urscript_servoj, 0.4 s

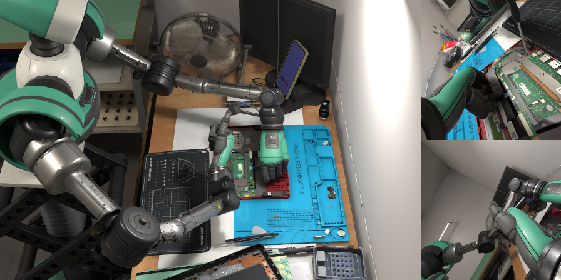R joints 69 46 -99 93 25 63 133, 387 -1 214, -64 68 35, 76 63 17, 0, tips 54 100 77, 23 47 57, 6 45 53, -12 42 46, -29 41 43. L joints 53 4 -34 57 60 -81 -68, 555 -10 10, 0 1 -100, 6 100 1, 1, tips 18 -35 106, 18 -59 108, 7 -43 74, -10 -40 65, -21 -39 59. Torso joints 226. Base. Camera 439 -1183 1246, -2 73 -68, 100 -3 -6
servoj([1.2033, 0.7986, -1.7252, 1.6181, 0.4367, 1.0921, 2.3269]) # right
rq_move(255) # right
set_thumb([0.054, 0.100, 0.077]) # right
set_index([0.023, 0.047, 0.057]) # right
set_middle([0.006, 0.045, 0.053]) # right
set_ring([-0.012, 0.042, 0.046]) # right
set_little([-0.029, 0.041, 0.043]) # right
servoj([0.9320, 0.0651, -0.5961, 1.0006, 1.0390, -1.4194, -1.1921]) # left
rq_move(253) # left
set_thumb([0.018, -0.035, 0.106]) # left
set_index([0.018, -0.059, 0.108]) # left
set_middle([0.007, -0.043, 0.074]) # left
set_ring([-0.010, -0.040, 0.065]) # left
set_little([-0.021, -0.039, 0.059]) # left
set_torso([0.226])
set_base([0.000, 0.000, 0.0000])

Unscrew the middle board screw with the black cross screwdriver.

servoj([1.2910, 0.6371, -1.7903, 1.3667, 0.2956, 1.4131, 2.5621]) # right
set_thumb([0.055, 0.100, 0.077]) # right
set_index([0.023, 0.047, 0.055]) # right
set_middle([0.006, 0.047, 0.052]) # right
set_ring([-0.013, 0.044, 0.045]) # right
set_little([-0.029, 0.042, 0.042]) # right
servoj([0.9313, 0.0623, -0.5998, 0.9864, 1.0349, -1.4140, -1.1977]) # left
rq_move(248) # left
set_index([0.017, -0.062, 0.111]) # left
set_middle([0.006, -0.044, 0.075]) # left
set_ring([-0.010, -0.040, 0.066]) # left
set_little([-0.021, -0.038, 0.059]) # left
set_base([0.000, 0.000, 0.0001])
